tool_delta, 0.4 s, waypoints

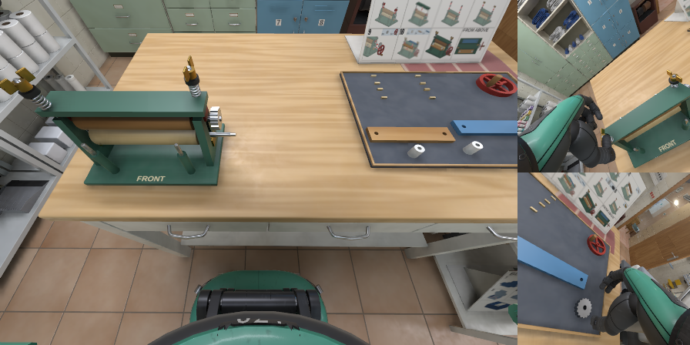R 717 291 290, 21 98 -4, 26 -1 97, 51, tips 15 14 125, 24 79 126, 7 80 125, -10 40 66, -22 39 60. L -308 103 242, 0 100 1, 0 1 -100, 18, tips 17 -24 107, 17 -70 107, 6 -43 74, -10 -40 66, -21 -39 60. Base. Head 0 46. Camera 382, 0 86 51, 100 0 0

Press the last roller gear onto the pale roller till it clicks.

R499499515501501500501t501500500i500500500m500500500r500500500l500501500 L500500500500499499501t499501500i500500500m500500500r500500499l500500500 B500500500
